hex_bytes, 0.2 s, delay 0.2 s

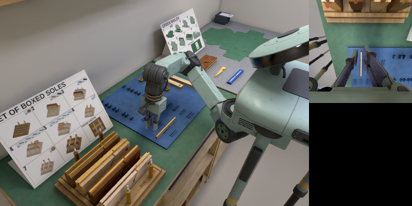R 13 692 692, -1 100 0, -81 -1 58, 14. Base. Camera 831, 2 64 77, 100 -3 0

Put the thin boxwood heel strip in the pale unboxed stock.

5FB80C8AC800800800E12800800800
